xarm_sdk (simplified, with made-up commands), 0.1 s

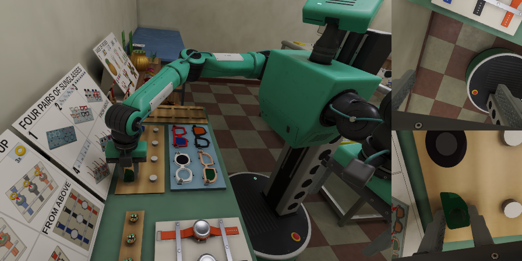R 722 79 16, 1 -1 -100, -99 14 -1, 32. L 367 447 223, 0 0 -100, 0 -100 0, 110. Base. Camera 710 564 524, -31 -77 -57, -95 30 11
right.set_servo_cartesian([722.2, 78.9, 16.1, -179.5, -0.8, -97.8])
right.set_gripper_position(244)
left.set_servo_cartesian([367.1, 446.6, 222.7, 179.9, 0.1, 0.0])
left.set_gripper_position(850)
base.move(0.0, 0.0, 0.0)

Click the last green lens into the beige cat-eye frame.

right.set_servo_cartesian([718.5, 78.7, 24.8, -179.4, -0.7, -97.8])
right.set_gripper_position(183)
left.set_servo_cartesian([367.4, 446.6, 222.5, 179.9, 0.1, 0.0])
